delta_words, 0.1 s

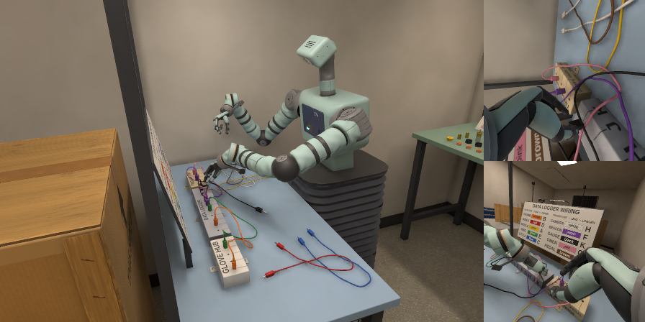R -112 477 1447, 18 77 -61, -83 -21 -51, 14, tips 13 21 105, 13 58 105, 6 36 63. L -185 635 1245, -57 77 -29, 44 0 -90, 14, tips 13 -21 105, 12 -58 105, 6 -36 62. Base. Camera 1535, -2 40 92, 100 5 0

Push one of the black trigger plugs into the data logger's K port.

R right 0 open 1t500500500i500500500m500500500 L right 3 up 2 away 2 open 1t500500500i500500500m500500500 B500500500
